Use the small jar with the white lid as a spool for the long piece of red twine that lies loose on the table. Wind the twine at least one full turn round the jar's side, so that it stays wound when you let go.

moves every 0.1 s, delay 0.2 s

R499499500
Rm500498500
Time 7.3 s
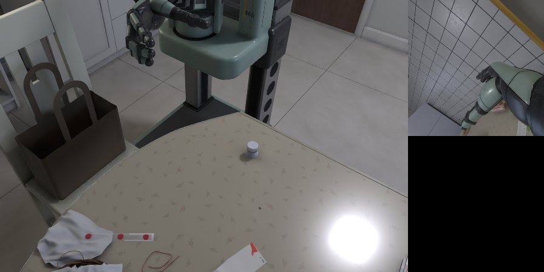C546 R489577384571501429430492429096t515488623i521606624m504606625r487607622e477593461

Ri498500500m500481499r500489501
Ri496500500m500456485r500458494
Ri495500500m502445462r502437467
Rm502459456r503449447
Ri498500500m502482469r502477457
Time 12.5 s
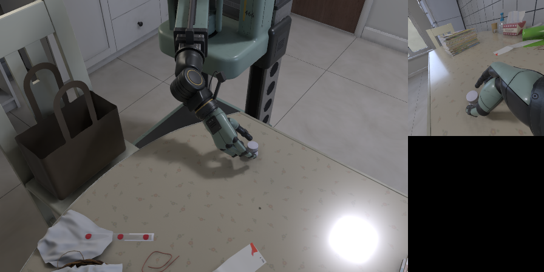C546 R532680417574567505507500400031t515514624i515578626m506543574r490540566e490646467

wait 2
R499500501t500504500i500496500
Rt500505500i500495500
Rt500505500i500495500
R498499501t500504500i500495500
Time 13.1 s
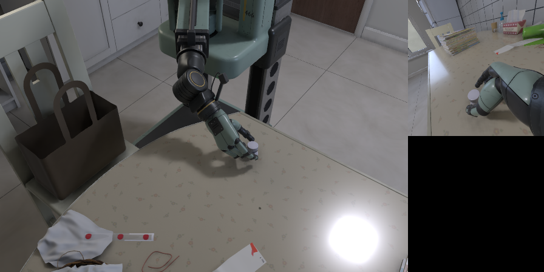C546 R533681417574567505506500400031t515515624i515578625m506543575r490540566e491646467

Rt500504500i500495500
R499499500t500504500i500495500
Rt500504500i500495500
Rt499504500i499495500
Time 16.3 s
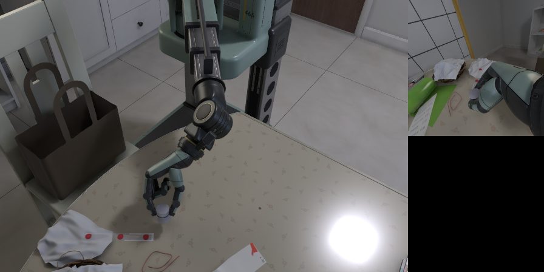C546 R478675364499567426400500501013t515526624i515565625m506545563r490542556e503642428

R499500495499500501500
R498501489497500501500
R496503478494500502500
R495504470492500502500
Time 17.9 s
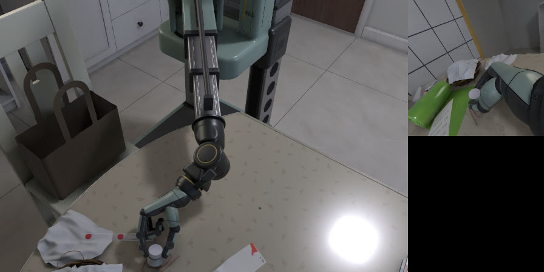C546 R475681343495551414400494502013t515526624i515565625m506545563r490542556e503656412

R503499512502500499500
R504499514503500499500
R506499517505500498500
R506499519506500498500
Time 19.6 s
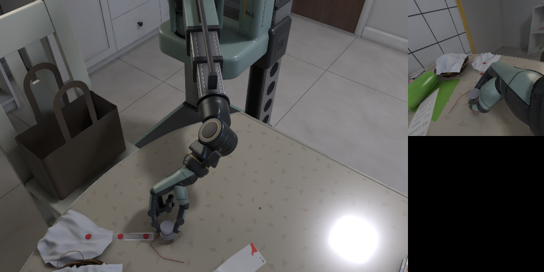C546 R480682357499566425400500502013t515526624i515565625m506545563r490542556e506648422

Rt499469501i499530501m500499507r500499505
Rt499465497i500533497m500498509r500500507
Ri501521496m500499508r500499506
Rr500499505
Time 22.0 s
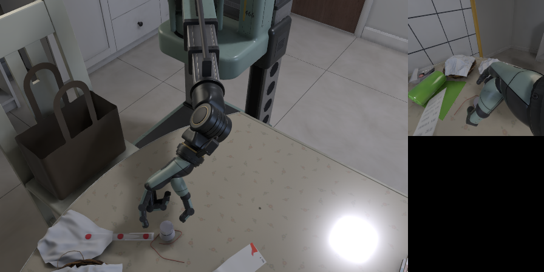C546 R481672355509574433401498485038t515512613i515587623m506543574r490540566e502638421

R499499485517470508500t501510498i501491492
R500501485516469510500t501511499i501491497
R501503486515469512500t501508500i501490500
R502506486514469514500i501490500
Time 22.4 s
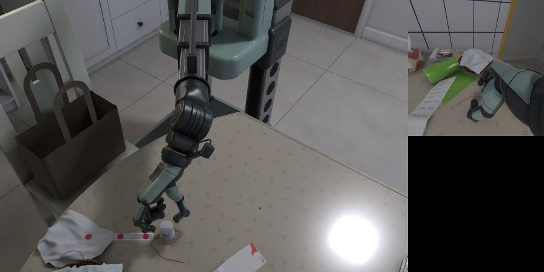C546 R481672350522589460415497447018t517525606i516573608m506543574r490540566e492630413

R502507486512470515500i501495500
R503509486510470516500t500498500i500499499
R503509487508471516500t500497499i501497499m500500499r500500499
R503510488506472516500t500497500i500498500m500500501r500501500
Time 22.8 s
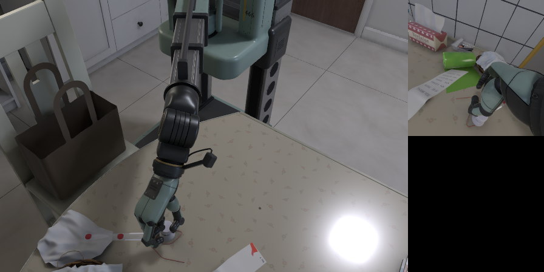C546 R482675346518596479438495422009t518530607i518565608m506543574r490540566e488629407

R503510489505474515500t500502500r500500501
R502509492503479512500t500501500m500500501r500500501
R502506494502486509500t500504499i500497499m500500498r500500498
R500502497501492505500t500502500i500499500m500501500r500500499
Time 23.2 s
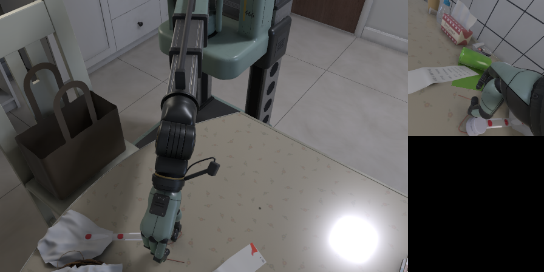C546 R483679342502600491472492404010t518529606i518563608m506543574r490540566e487632399

R500500499t500501500i500498500
R499499500500499500500t500501500i500501500m500500501r500500501
Ri500501500
hold
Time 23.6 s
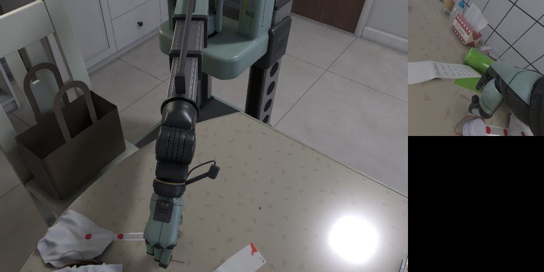C546 R483680341498600492479492403007t518531606i518562608m506544574r490540565e487632398

R499500501
R500502500
R501506500
R502511499
R503515499500499499500
R503517499
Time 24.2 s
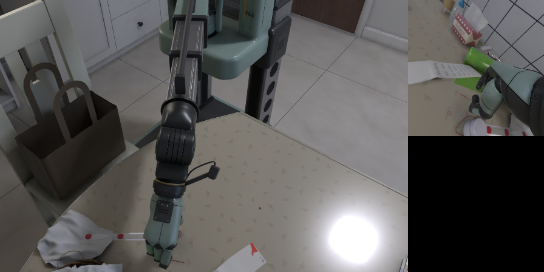C546 R484681341498600492479491403007t518531606i518563608m506543574r490540566e487633398

R503517500
R502514500500499500500
R500511500
R499508500
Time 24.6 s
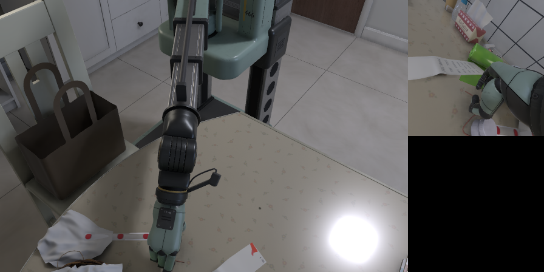C546 R485688341499600492480492402007t518531606i518563608m506543574r490540566e488639398

R499505500
Rt500499501
hold
Rt500498502
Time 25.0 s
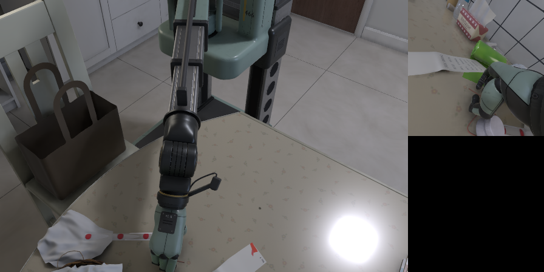C546 R485690341499600492480492402006t517532605i518563608m506543574r490540566e488641398

hold
Rt500498503
Rt500500502i500499500
Rt500503502i500495500
Rt500504501
Ri500495500
Ri500495500
hold
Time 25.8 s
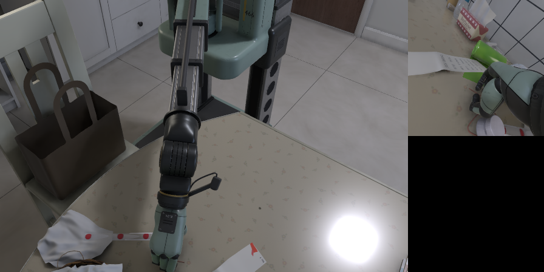C546 R485690341499600492480492402001t517535605i518559608m506543574r490540566e488641398

Rt500501501i500495500
Rt500502501i500496500
Ri500496500
Rt500502501
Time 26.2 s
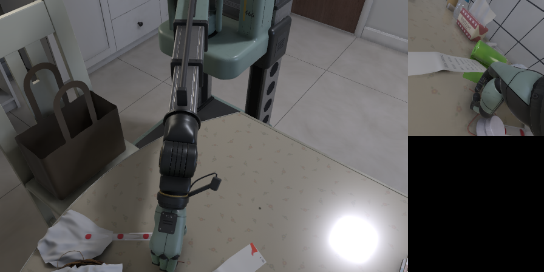C546 R485690341499600492480492402000t517537605i519554607m506543574r490540566e488641398

Rt500503501
hold
Rt500503501
Rt500503501i500498500
Ri501496499
Rt501499500
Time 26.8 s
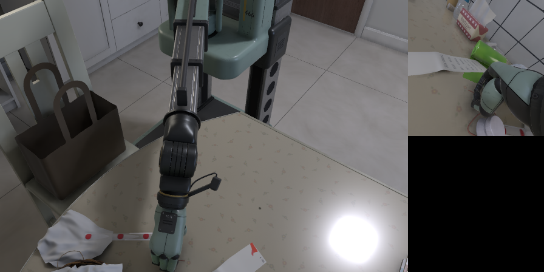C546 R485690341499600492480491402000t517541606i519552608m506543574r490540566e488641398

Rt501501499i501498499
Rt501504498i501496498m500500497r500500497
Ri500497498
R499499500m500500497r500500497
R499495500m500500497r500500497
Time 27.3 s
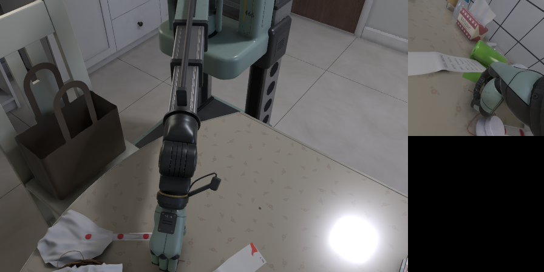C546 R485690341499600492480492402000t518540606i520551607m506543572r490541564e488641398

R499492500m500500497
R499489501m500500497r500500497
Rm500500497r500500497
Ri501496498m500500497r500501498
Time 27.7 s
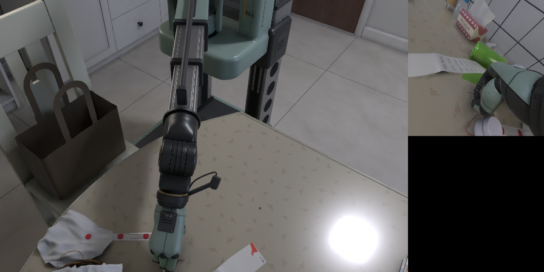C546 R485688341499600492480492402000t517540606i519551608m507543568r490541560e488639398

Rr500501498
Rm500501498r500501499
Rr500501499
hold
hold
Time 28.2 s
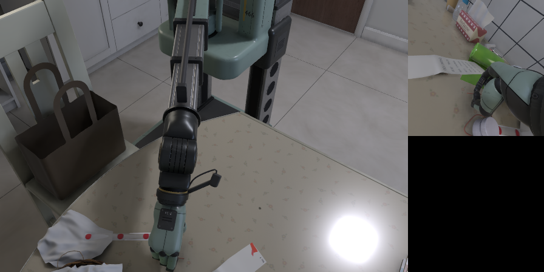C546 R485687341499600492480492402000t517540606i520551608m507544565r490542558e488638398

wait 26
R503498502501497501500
R508497504504493502500
R514496509508488504500
R517496513511484506500
R516495517512482507500
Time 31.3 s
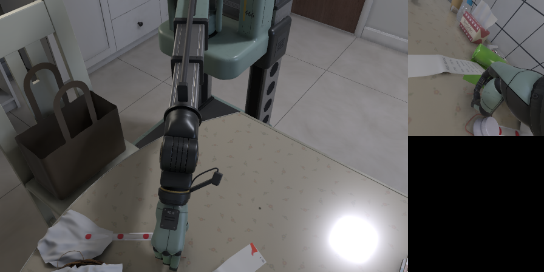C546 R487687342497600494486494401000t517540606i520551608m507544564r490542557e489638398

R514496520512481507500
R511496522511480507500
R508497523509477507500
R504497523507475507500
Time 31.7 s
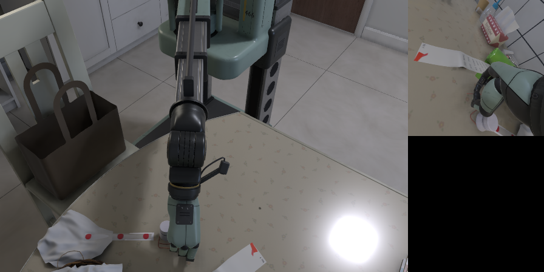C546 R492686349488599507507508401000t517540606i520551608m507544564r490542557e492633397

R501498523506472506500
R497499522505471506500
R494499521504471506500
R490499520503471506500
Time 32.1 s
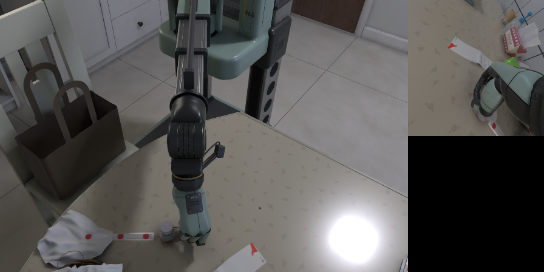C546 R493685357476597509537518409000t517540606i520551608m507544564r490542557e492631401

R488499518503471506500
R486499516503471506500
R485499513502471506500
R483499511501468505500
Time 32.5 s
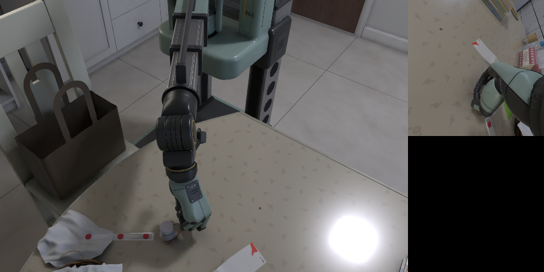C546 R490685364466594502565525428000t517540606i520551608m507544564r490542557e488630404

R481499509501466503500
R481498506501464502500
R480498503500463502500
R481499500500462502500
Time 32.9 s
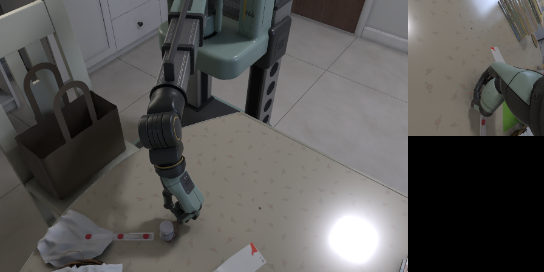C546 R484685367463592489586530459000t517540606i520551608m507544564r490542557e481629405

R481499498500462501500
R482499495500463501500
R483498493500463501500
R485498491500463501500
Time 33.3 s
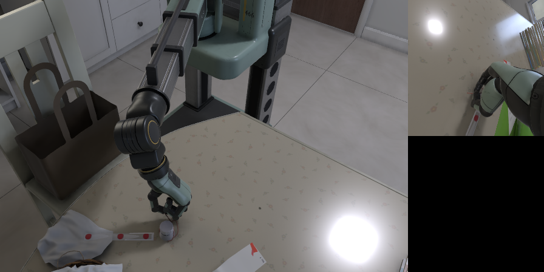C546 R478684366470591473595532503000t517540606i520551608m507544564r490542557e472629401

R486498489500462501500
R488499488500462501500
R490499486500462501500
R493499485500462501500
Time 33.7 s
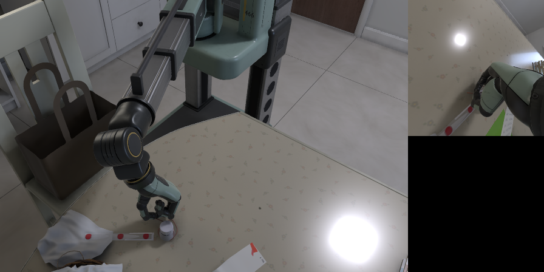C546 R473684362487591460580533550000t517540606i520551608m507544564r490542557e464628390

R495498485500463500500
R497498487500468500500
R498498490501475500500
R499499494501485500500
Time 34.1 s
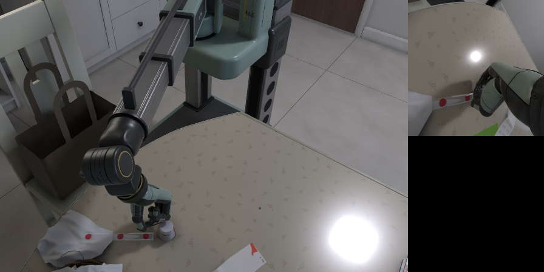C546 R472684357503591458554534577000t518541606i520550607m507544564r490542557e462628381

R499499497500494500500
hold
hold
hold
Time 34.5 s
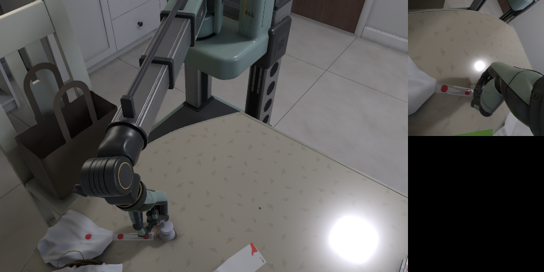C546 R472684355511591460539533586000t517541606i520551608m507544564r490542557e463628375

Rt500499499i499502499m500500502r500499502
Rt499489500i498513500m500500506r500499505
Rt499485499i498518500m500499506r500497507
Rt500484501i498517501r500499506
Rt500490501m500500505r500500504
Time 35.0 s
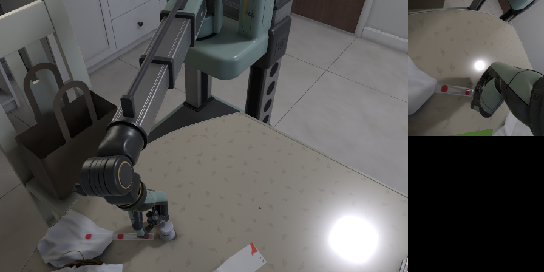C546 R472684355510591460540534585001t517535606i518558607m507544568r490541561e463628375

Rt500496501
Rt500499500r500500501
hold
R499495500500501501500
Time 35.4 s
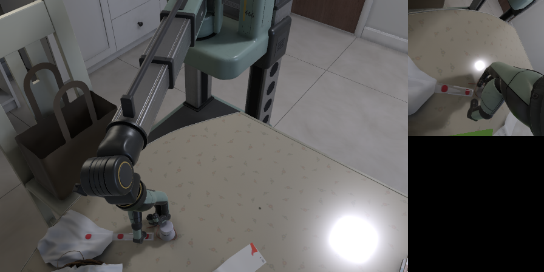C546 R472684355510591460540534585020t517523607i517571608m507544574r490540566e463628375

R499490499499503501500
R498482497498507501500
R496475497498511501500
R491471500498517501500
R487471504498522502500
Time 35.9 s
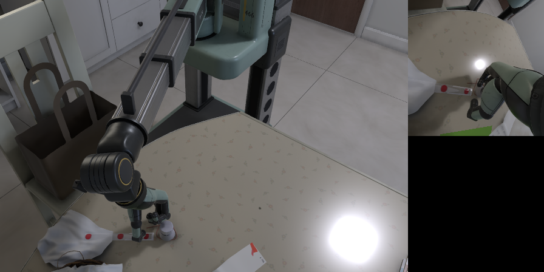C546 R471681354508591458542535584020t517523607i517571608m507544574r490540566e463625375

R483472508498526502500
R480474510498528501500
R479475511498529501500
R479477511498528501500
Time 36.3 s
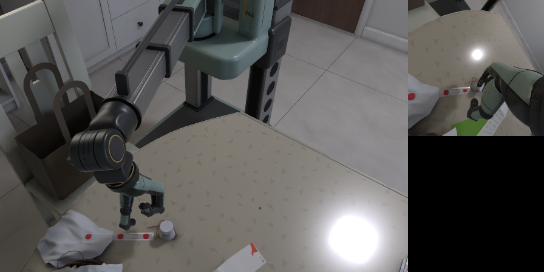C546 R466670355493590456564538567020t517523607i517571608m507544574r490540566e459615382

R484482509499523501500
R488487506499516500500
R493493503
R496497502500503500500
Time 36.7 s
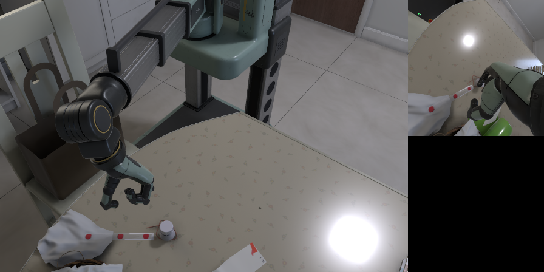C546 R459663358479589458580540545020t517523607i517571608m507544574r490540566e455610388

hold
hold
R500499500
R500499500500501500500t500502500i500498500
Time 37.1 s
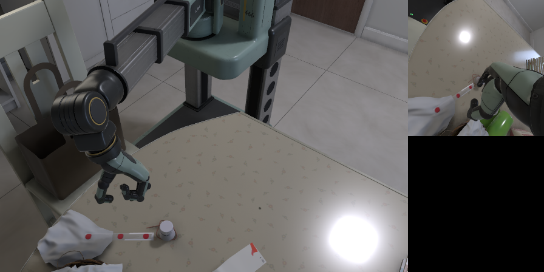C546 R458661359476588460583540539020t517523607i517571608m507544574r490540566e454608390

R501500500500505499500t500505500i500495500
R502501500501511497500i500495500
R504504499502520494500i501495500
R505506499504529492500i501495500
R507508499504535490500t501501500
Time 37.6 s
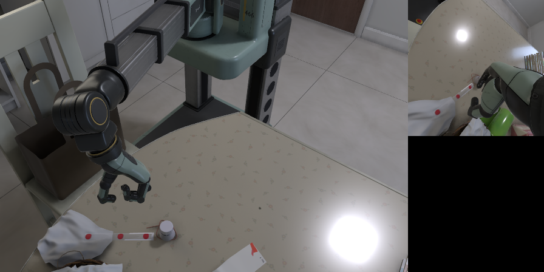C546 R459662359474590464588537529013t517527607i517566608m507544574r490540566e454609390

R508509499504538489500t500502500
R508510499504539489500t500503500
R508511499503540488500t500500499i500498499
R509512500502540487500t500502498i500496498m500500498r500500498
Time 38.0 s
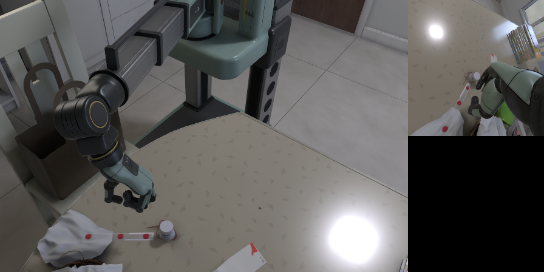C546 R461665359473594479596526494009t517529607i518563608m507544574r490540566e454612391

R509513501501539487500t500502500i500499500m499500500r499500500
R509515501500539487500t500501500i500499500r499500500
R508516501498539487500t500501501i499502501m500500501r500500501
R509518502496539487500
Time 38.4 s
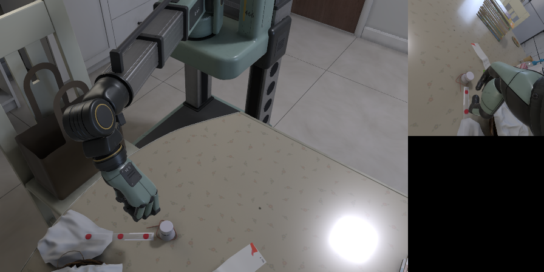C546 R465671360483598496582512444006t517531606i518561608m506544574r489540566e455619399

R508520502495538488500i500501500
R508523502495535490500
R507526502495532491500
R506527502495525493500
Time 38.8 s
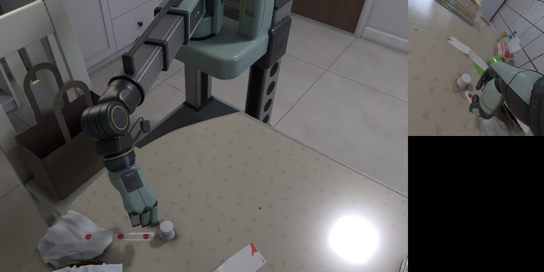C546 R468677360495600497552500415006t517532606i518562608m506544574r490540566e458626406

R504526502496519495500
R502522502497511498500
R501517501498506499500
R500511501
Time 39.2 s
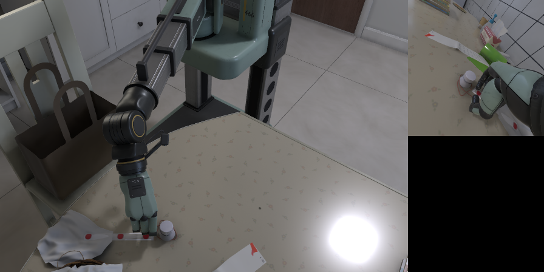C546 R471686360502600493524492403006t517532606i518562608m506544574r490540566e464636414

R499507500
hold
hold
hold
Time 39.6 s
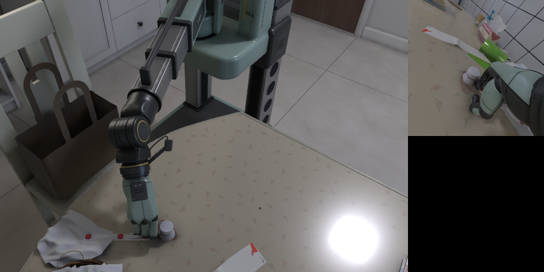C546 R471690361502600491521491403005t517533605i518562608m506544574r490540566e465641416

Rt500502501i500497500
Rt500504501i500495500
hold
Ri500495500
Ri500495500
Rt500501501
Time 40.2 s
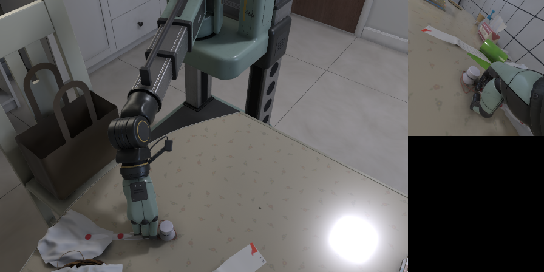C546 R471690361502600491521491403000t517537605i519557608m506544574r490540566e465641416

Rt500501501i500496500
Rt500502501i500496500
Rt500503501i500496500
Rt500503501i500496500
Rt500503501
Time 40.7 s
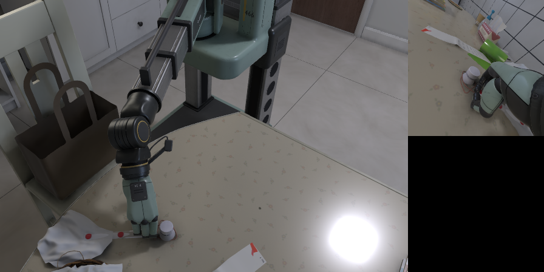C546 R471690361502600491521491403000t517539606i519551607m507544574r490540566e465641416

Rt500504500
Rt500500499i500499499
Rt501503498i501496497m500500499r500500499
Rt501504498i501495497m500500497r500500497
hold
R500500500m500500497r500500497
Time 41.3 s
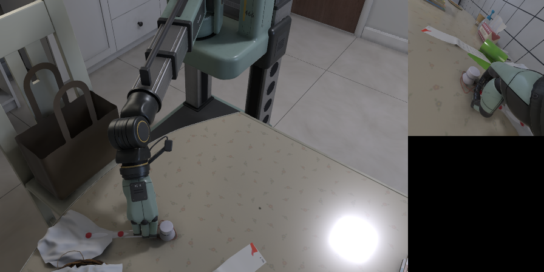C546 R471690361502600491521491403000t517539606i519551607m507544574r490540565e465641416

R500497500m500500497r500500497
R500494499m500500497
R499491499m500500497r500500497
R499491499m500500497
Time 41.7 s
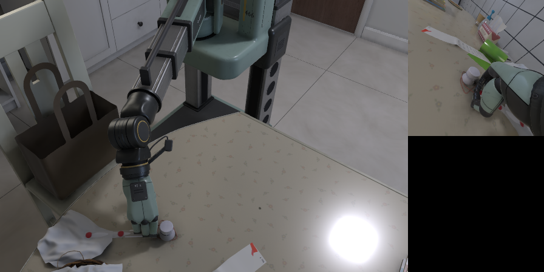C546 R471689360502600491521491403000t517539606i519550608m507544569r490540561e465640416

R499494500m500500497r500501498
Rm500500497
Rr500501499
Rr500501499
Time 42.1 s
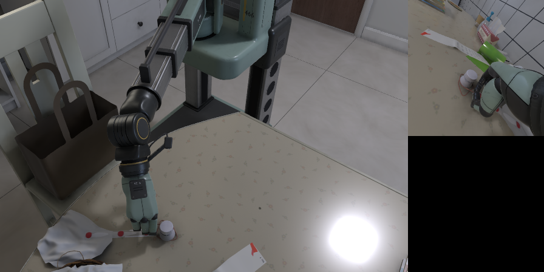C546 R471687360502600491521491403000t517539606i519550608m507544566r490541559e465638415

hold
R499499499501497501500r500501499
R498500496503490502500
R498499492506481504500
R498499487509470506500
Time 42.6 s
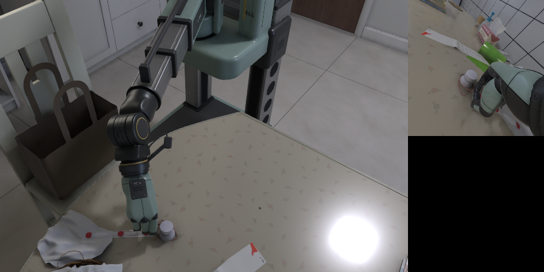C546 R471687360501600492523492403000t517539606i519550608m507544564r490542557e465638415

R499498484510463508500
R501497482509459509500
R504497483507458510500
R507498484505458510500
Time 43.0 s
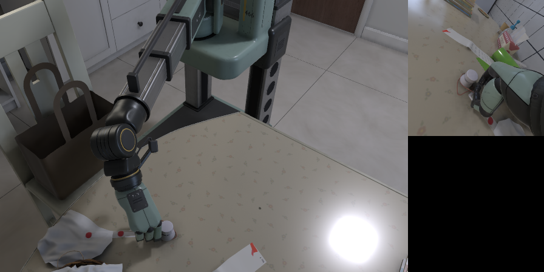C546 R470687356494600501557504418000t517540606i519550608m507544564r490543557e460635403

R510499486503458509500
R511499488501458509500
R513498490499458508500
R514498492498459508500
